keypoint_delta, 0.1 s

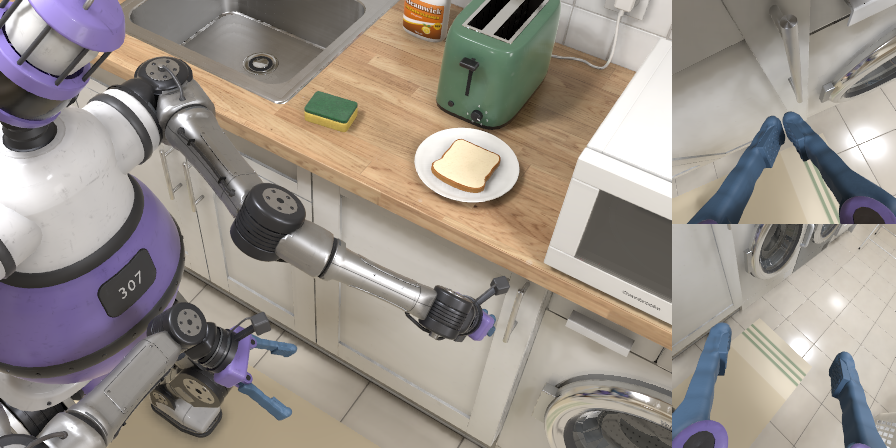R -79 1131 635, 74 67 -3, -4 0 -100, 100. L 278 1206 805, 47 76 45, 70 -1 -72, 1. Camera 1985, 0 76 65, 100 0 0

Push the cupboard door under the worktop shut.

R500500500 L493495487524505466469506523
